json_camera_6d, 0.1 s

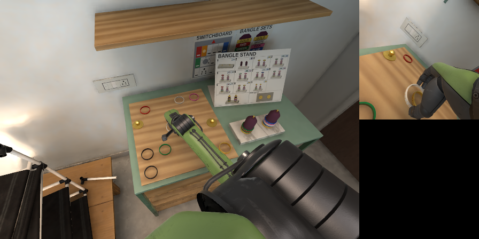R -38 30 813, 4 44 90, -44 -80 41, 54, tips 15 11 124, 21 80 125, 4 79 125, -13 73 121. Base. Head -37 53. Camera 748, 0 -60 -80
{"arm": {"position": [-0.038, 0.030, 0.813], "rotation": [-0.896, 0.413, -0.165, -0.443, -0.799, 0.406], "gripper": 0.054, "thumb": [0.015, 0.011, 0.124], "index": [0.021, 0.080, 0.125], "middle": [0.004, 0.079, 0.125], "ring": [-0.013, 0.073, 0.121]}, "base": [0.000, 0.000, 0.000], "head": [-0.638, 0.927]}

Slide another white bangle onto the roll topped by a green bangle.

{"arm": {"position": [0.015, 0.019, 0.815], "rotation": [-0.857, 0.504, -0.107, -0.511, -0.809, 0.291], "gripper": 0.039, "thumb": [0.015, 0.019, 0.123], "index": [0.021, 0.075, 0.125], "middle": [0.004, 0.076, 0.125], "ring": [-0.013, 0.074, 0.121]}, "base": [0.000, 0.000, 0.000], "head": [-0.638, 0.927]}
